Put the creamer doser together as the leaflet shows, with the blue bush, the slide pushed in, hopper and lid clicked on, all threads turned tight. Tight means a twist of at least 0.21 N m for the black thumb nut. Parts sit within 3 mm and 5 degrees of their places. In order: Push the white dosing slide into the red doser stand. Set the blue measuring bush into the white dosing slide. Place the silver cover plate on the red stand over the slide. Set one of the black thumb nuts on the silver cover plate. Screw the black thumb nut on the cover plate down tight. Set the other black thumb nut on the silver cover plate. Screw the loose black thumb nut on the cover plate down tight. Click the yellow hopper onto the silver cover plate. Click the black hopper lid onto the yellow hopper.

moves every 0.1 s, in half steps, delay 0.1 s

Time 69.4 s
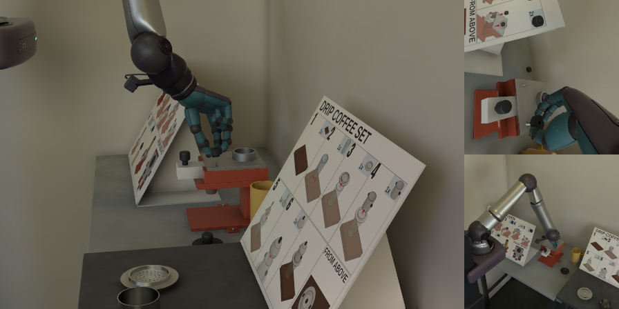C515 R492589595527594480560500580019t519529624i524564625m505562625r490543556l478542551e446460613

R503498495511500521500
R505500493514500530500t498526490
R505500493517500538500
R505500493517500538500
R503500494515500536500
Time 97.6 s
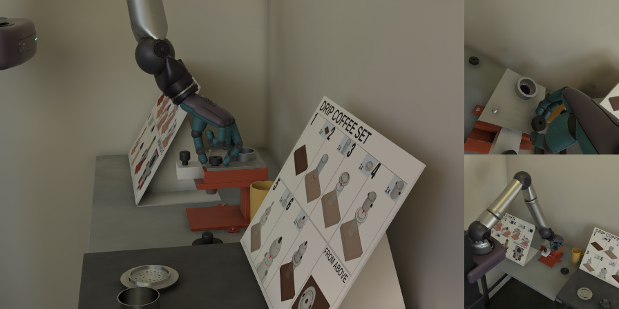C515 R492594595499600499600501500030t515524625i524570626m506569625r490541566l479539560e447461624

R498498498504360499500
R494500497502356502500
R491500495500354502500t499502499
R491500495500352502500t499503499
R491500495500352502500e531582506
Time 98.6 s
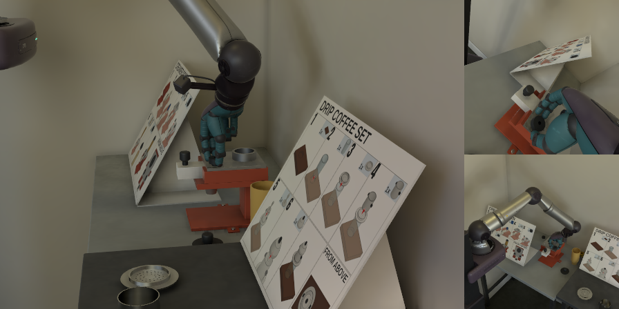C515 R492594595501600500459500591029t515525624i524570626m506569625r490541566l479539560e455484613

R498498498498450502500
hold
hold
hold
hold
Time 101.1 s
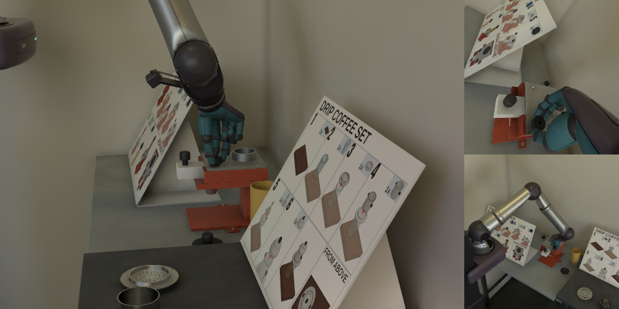C515 R492594594500600500547500588019t515529624i524563625m506563624r490540559l479540554e452474611

R500498502500646500500t501508498i499498499m499500500l500501498
R498498500500644500500t501507498m500501500r500501499l500501499e483452555
R496500501498640502500i500499500e494476604
R494500501498640502500t502512498m500499500r500501500e498496646
R496500501498642500500t503517496i499496499m500496499
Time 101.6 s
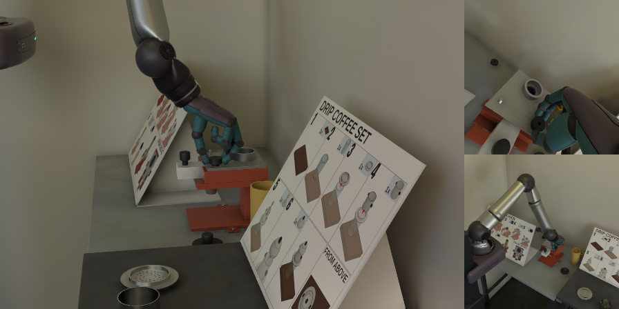C515 R492594594499600501600500507022t514527624i524563625m506564624r490542557l478541552e448463618

R496498501498646498500t504521494i498493498m500494498
R496498501498646498500t503517495m500495498
R498498500498648500500t503515496i499494498m500496498r500501499
R498498502498648500500t502513497m500497499e465602672
R500498502498648500500t501512497i499495499m500498500l500501499
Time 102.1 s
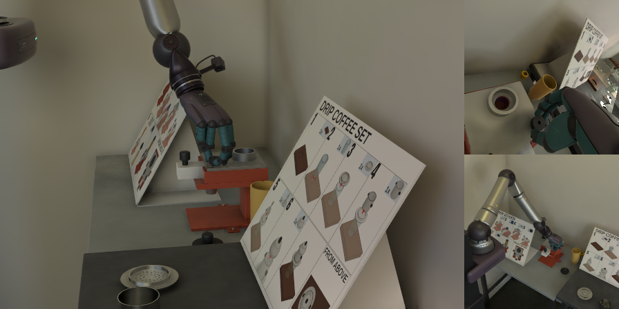C515 R492594594499600501558501419020t516528624i524564625m506563624r490543557l478541552e445469653

R500498502498646498500
R500498502498646500500m500498499
R500500502498646500500t501510498i500496499
R500500500498648502500t502509498i500497499m500499499
R498500500498648502500t502508498
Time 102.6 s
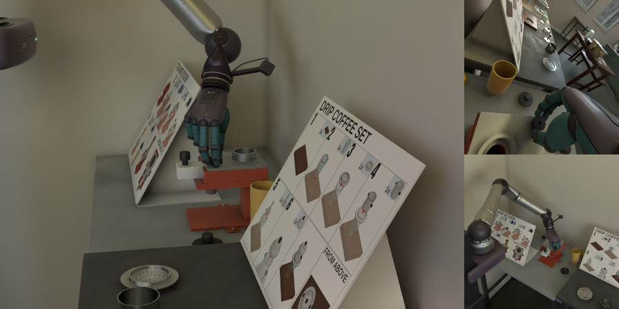C515 R492594594501600501460501408021t514528624i524564625m506564625r490543556l478542551e444489668

R498500498500648502500t503507498
R498498498502646502500t503509498i499496499m500497499l501499501e551546376
R498498498502634502500t503512497i499494498m500496498
R498498498503616504500t503515496i498492498m500494498
R498498498502580502500t502516496
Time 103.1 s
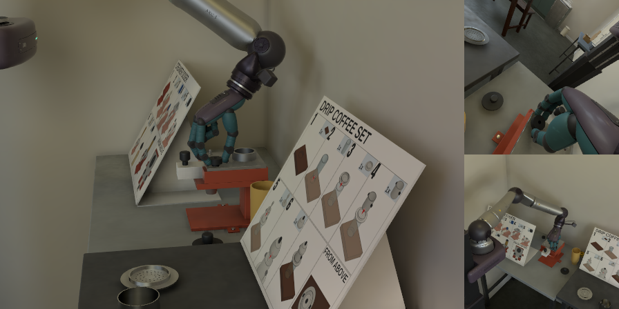C515 R492594595501600499401501484021t515529624i524564625m506564624r490543556l478541552e454499648

R498498498502544502500t502517495i498491497m499494498l500501499
Rt502516495
Rt502515496i499493498m500496499
Rt502514496
hold
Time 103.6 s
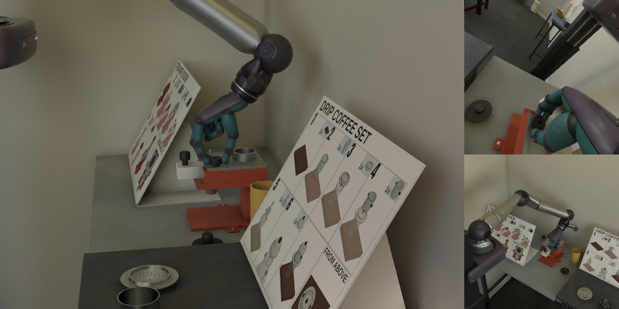C515 R492594595500600500401500511020t515529624i524564625m506564625r490543556l478542551e456500638

R498498498500498500500t501508498i499496499m500497499
R498498498500492500500t500501500i500499500m500499500
R498498498500478500500t500498500i500502500m500502500
R498498498500452500500t500497500i500504500m500504500
R498500498500420498500t500497500e484500573
R498500500500388498500
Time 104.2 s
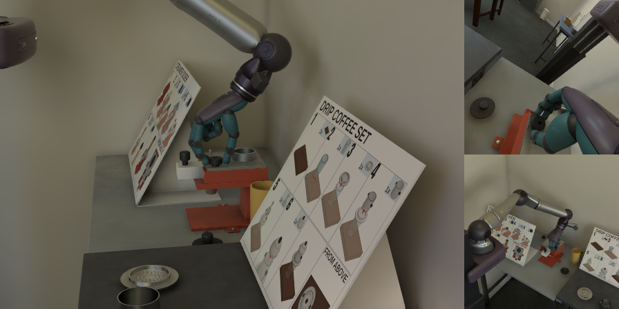C515 R492594594500600500400500495026t515526624i524567625m506567625r490543556l478542551e456500641

R498498500500366500500r500499502l500499501
R498496500498354500500i500501500m500501500r500497503l500499503
R498496500498348500500r500498506l500499504
R498496500498346500500r500499504l501498506
R498496500498346500500m500501501r500500503
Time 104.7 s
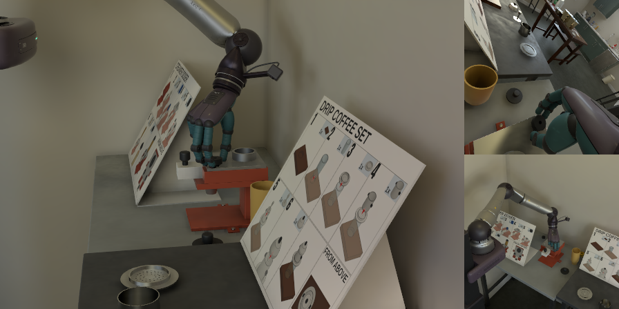C515 R492594594501600501445501417030t515524625i524569625m506569625r490540561l478541554e448495663

R498498498498346500500r500500502l500500502
R498498498498346498500r500500502l500500502
R496498499498346498500r500500502
R496498501498348498500r500500502
R499496504499350496500r500500502e529396304
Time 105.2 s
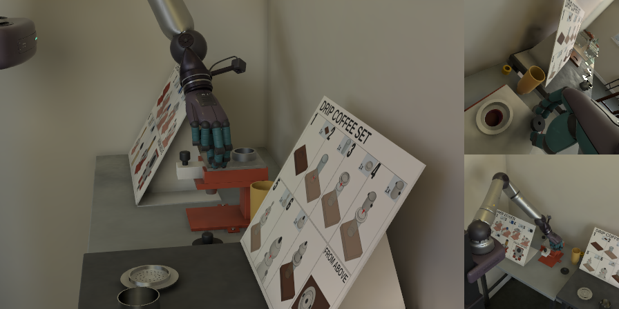C515 R492594594498600501546501411030t515524625i524569625m506570626r490540564l478540559e443477664

R501494506501354496500
R501494508503360495500e509444289
R501494508505368495500e499466304
R499494504506374497500e492486327
R500494500504376497500e498508381
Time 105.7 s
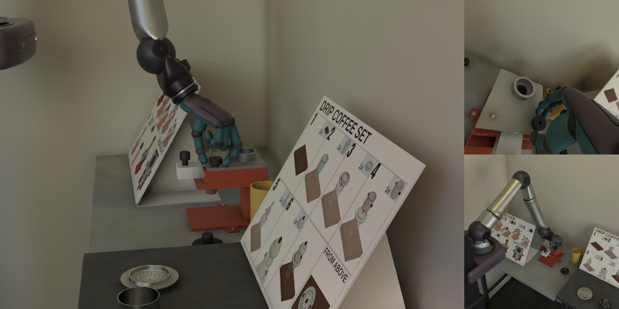C515 R492594595499600499599501489030t515524625i524569625m506570626r490540566l478540559e447461626

R498496498504374497500e505526423
R496498499502366500500
R494500499502358502500
R491500495500352502500
R491500493501348504500t498503499
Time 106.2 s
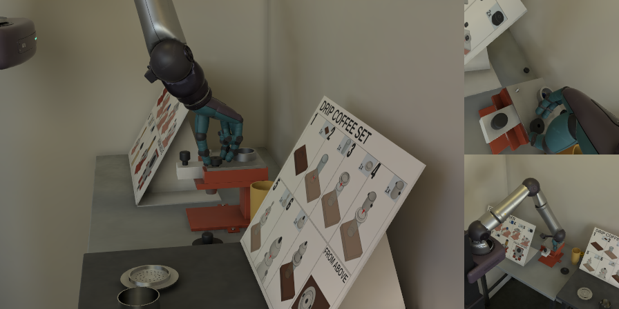C515 R493594595501600499568499573033t516522625i524569625m506570626r490540566l478540559e448466610

R493500493501348504500
R493500495501348504500t499503499
R494500497500348502500
R495498497500352502500t500501500
R497498496498366502500t500500501
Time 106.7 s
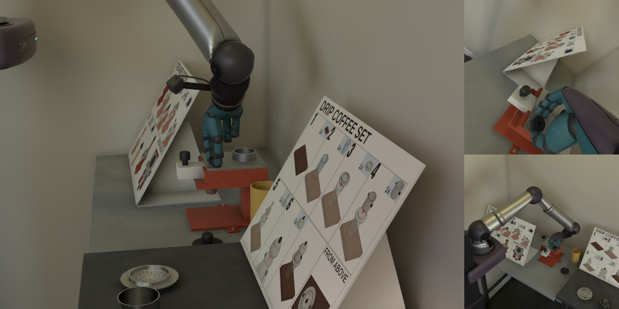C515 R492594595501600500470500595030t515525624i524569625m506570626r490540566l478540559e454481610

R500498498498392502500
R500498498498430502500t500499500
hold
hold
hold
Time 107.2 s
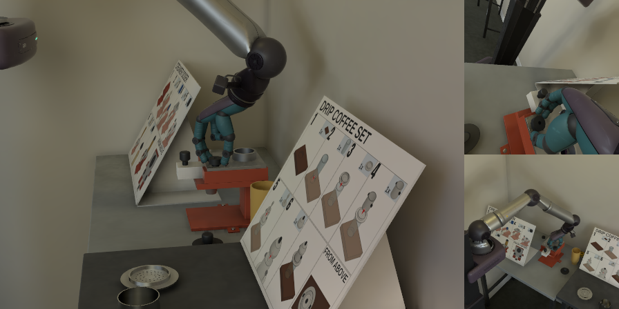C515 R492594594500600500422500562030t515524624i524569625m506570626r490540566l478540559e456490617

R498500500
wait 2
Rt500505500i500495500m500494499
R496498501500502500500
Ri500495500m500494500
R498498500502504500500t500499500i500495500m500498500
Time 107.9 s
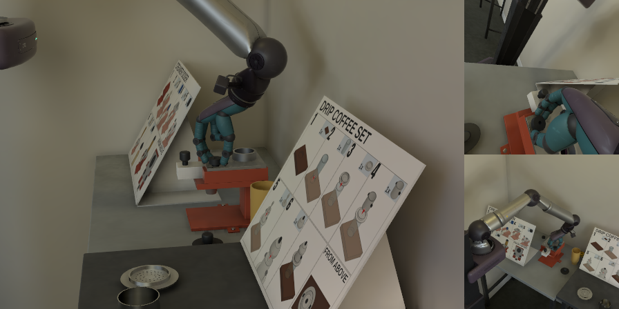C515 R492594594500600500421500562024t515527624i524566625m506565625r490540566l478540559e456490617

R498498500502508500500i500495500m500501500
R498498500500516500500t501509498i499497499m500496498
R498498500500542498500t503523494i498492497m499490496r500500498l501500498
R498498500500570498500t503524493i498491496m499490496r500500497
R498498500500604500500t503524492i498489496m500490496l501500497e486458458
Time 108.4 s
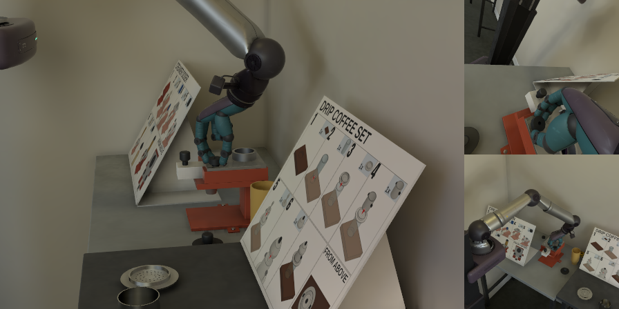C515 R492594595500600500427500569021t514527624i524563626m506563625r490540565l479540559e456489616

R498498500500628500500t503525491i498488496m500489496r500500497
R498498500502644500500t503527490i498487496m500488495r500500497l500500498
R498498500502652500500t503530488i498485495m499486494l500500498
R498498502502654500500t504534486i497483494m499485493r500500497l500500498
R498498502500656500500t504534485m499484493l500501498
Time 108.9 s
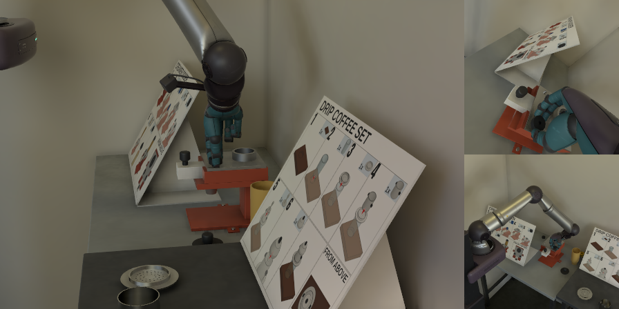C515 R492594594500600500505500600019t515529624i524563625m506563625r490540561l479540555e453478609

R498498502500654500500m500485493r500501497l500501498
R498498500500652500500t504535484l500501498
R498498500500644500500e474440520
R494498503500636502500t503535485r499501499l500501499e492464570
R494498503500632502500e503488625
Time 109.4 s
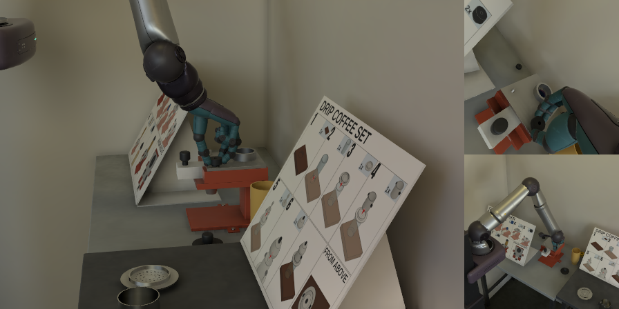C515 R492594594501600501590499544019t515528624i523562625m506561624r490541557l478541552e447464610

R496498503498632502500
R496498501496638501500r500501499e496524690
R496498501496644501500
R496498499498650500500
R496498501498652500500
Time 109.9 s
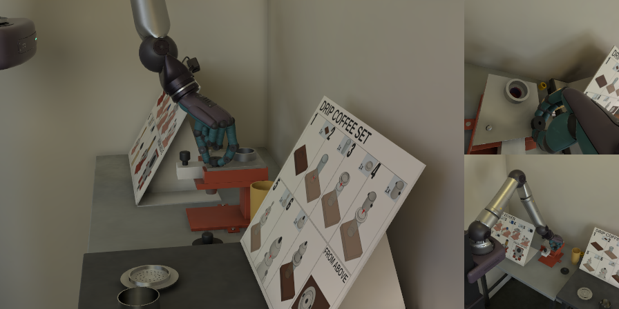C515 R492594594499600500588501452019t514529624i523563625m506562625r490542556l478542551e447464639

R496498503500652498500e466624676
R499498504498652498500e479630622
R499498504498654498500
R499498504498654500500
R498498502498648502500
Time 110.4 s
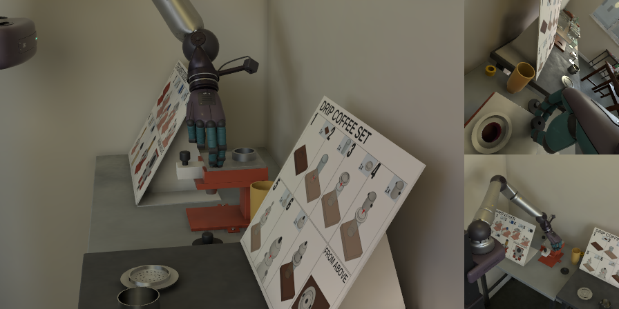C515 R492594594501600501500501400019t515528624i523562625m506562624r490542556l478542551e442485670

R498498502500632502500
R498498500501604504500
R498498500500564502500
hold
hold
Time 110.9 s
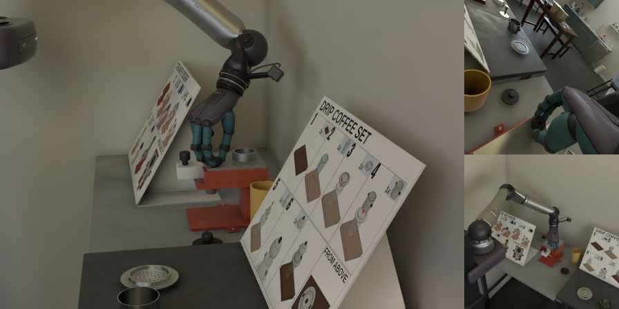C515 R492594594500600500425500434019t513529624i523563625m506563625r490542556l478542551e449497660

R496498501502504500500
hold
hold
R496498501502512500500
R496498503502528500500
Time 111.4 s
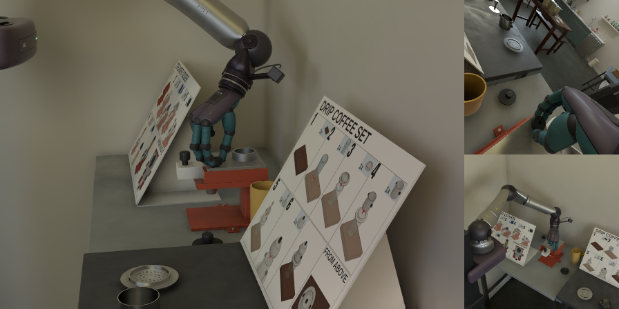C515 R492594594500600500422500438019t512529624i523563625m506563625r490542556l478542551e450497659

R496498503500540500500
R498498502500546500500
R498498502502536500500t508534485i498483493r500501500
hold
hold
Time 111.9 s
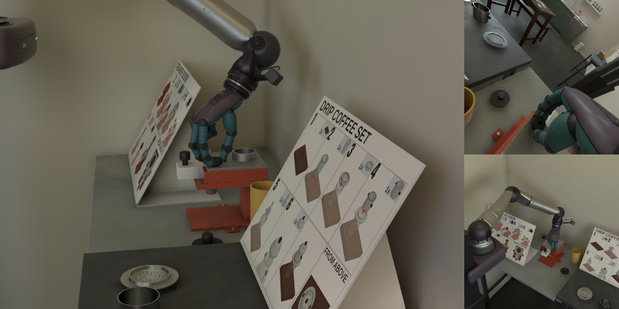C515 R492594594500600499409500458019t511529624i524563625m507564625r490542556l478542551e452499653

hold
hold
R498498498500516500500t510533486i495482493m499483492
R498498498500532500500
R498498498500544500500
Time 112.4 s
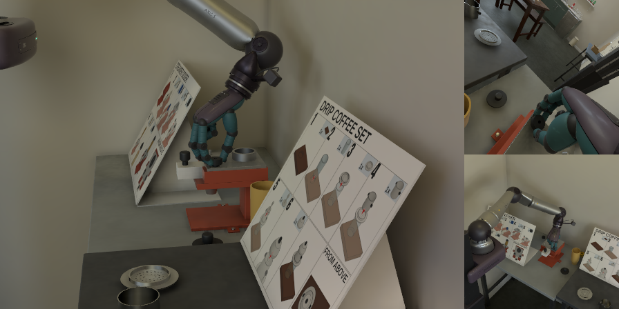C515 R492594595500600500406500465018t512530623i525563625m507563625r490543556l478542551e453499651

R498498498500546500500
R498498498500534500500
Rt512533486
hold
hold
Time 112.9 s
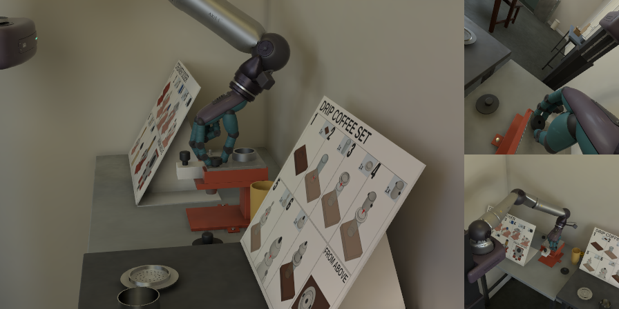C515 R492594595499600500401499488018t510530623i525563625m507563625r490543556l478542551e455500644

Rt514533485
hold
R498498498502508498500
R498498498502520498500
R498498498500530500500
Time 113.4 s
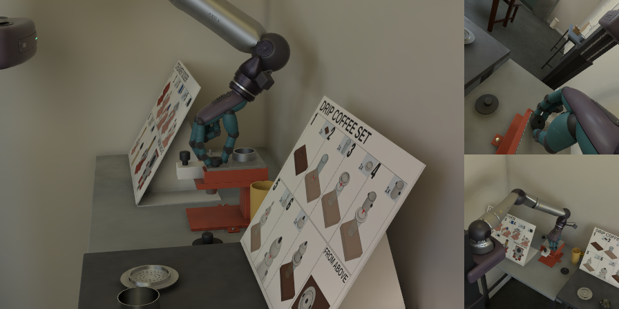C515 R492594595500600500401500490018t512530623i525563625m507563625r490543556l478542551e455500644

R498498498500536500500t514534485i496481493
R498498498500532500500
hold
R498498498500512500500t515534485
hold
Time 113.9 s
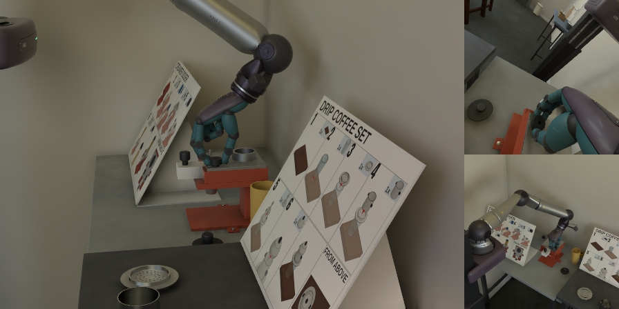C515 R492594595500600500400500509018t514529624i525562625m507563625r490543556l478542551e456500639

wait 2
Rt509527490i496487495m498487494
R498498500502498498500t503509498i498495499m499495499
R498498500502492500500t500499500i500501500m500501500
R498498500500482500500t500497500i501503500m501503500e496504517
R498498500500460500500t500496500i501505500m501505500
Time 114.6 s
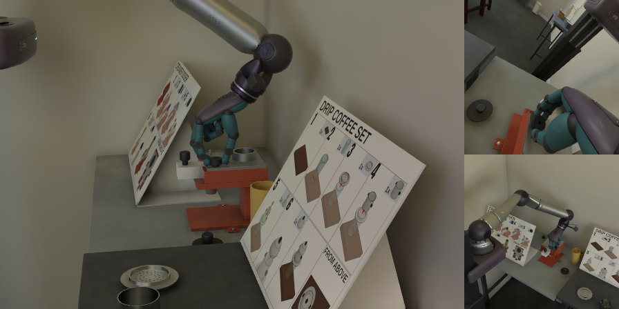C515 R492594594500600500400500508021t515528624i525563626m506564625r490543556l478542551e456500639

R498498500500434498500t500495500i499507500m500506500r500498503l501498502
R498498500500406498500t500497500i498505500r500497504l500499503e476490588
R498498500500384500500t500499500i498502500m499501500r500498507l500498506
R498498500498370500500t500501500
R498496500498364500500r500500504l500500503
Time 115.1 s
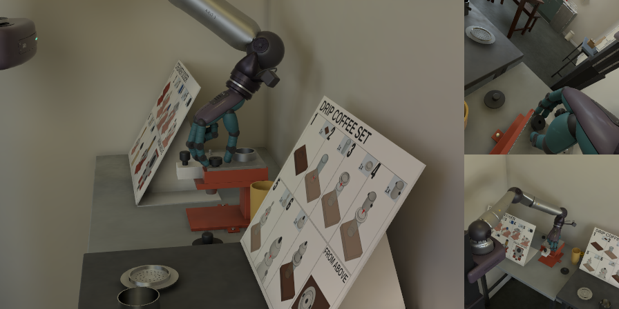C515 R492594595501600501408501462032t515523624i524570625m507571625r490540561l478540555e453499651

R498496500498362500500r500500502l501500502
R496498499498364500500r500500502
R496498499498376500500
R496498501498394500500l500500501
R498498500498430500500
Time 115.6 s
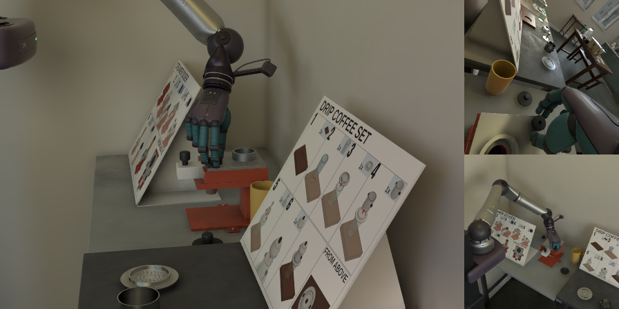C515 R492594595500600501476501403031t515524624i524570625m506570625r490540565l479539559e443489669

R498498500498462498500
hold
hold
hold
R498500498500500500500
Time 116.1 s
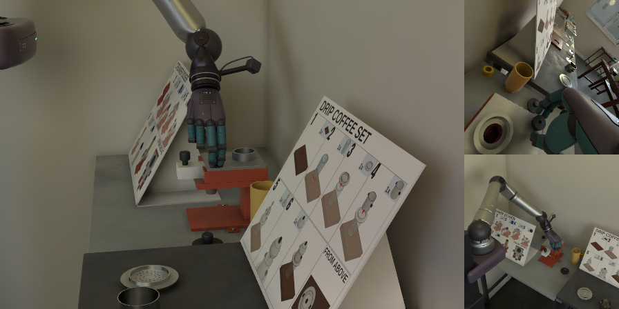C515 R492594595500600500507500400031t515524624i524570625m506570625r490540566l478539559e441484671

hold
hold
R497500496
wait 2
R497498494t500505500i500495500m500495500
R497498494500502500500
Ri500495500m500495500
R497498496500504500500t500499500i500495500m500495500
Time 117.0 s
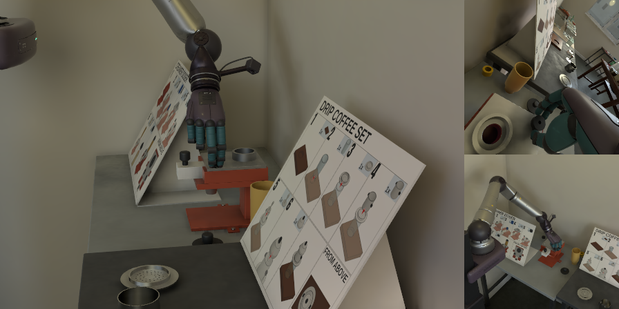C515 R492594594500600500507500400024t515527624i524566626m506566625r490540566l478539559e441484671

R497498496500508500500i500494500m500495500
R498500498500516500500t501507499i499497499m500497499
R500500498500534500500t502523494i498492497m500492496r500500498l500500498
R498500498500554500500t504535486i497486494m499487493r500500497l501500497
R497498496500578500500t505536484i498483493m499484492
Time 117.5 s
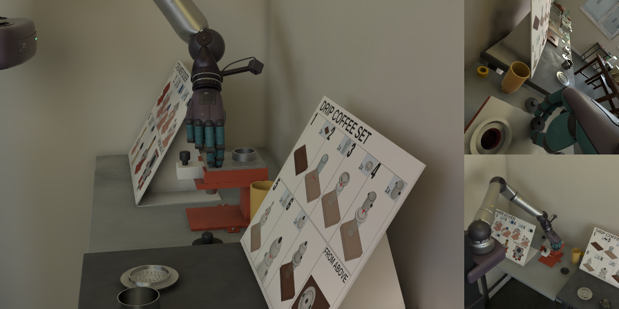C515 R492594594500600500498500400021t515527624i524563626m506563625r490540565l478539559e441486671

R497498496500596500500t506536484i497482493m499482492r500500497l501501498
R495498497502608500500m499482491r500500497l501500498
R495498497502612500500t512535485m499481491l500500498
R494498499502604502500t516535484i497485494m499480490r500500497l500500498e542542423
R492498499500590502500
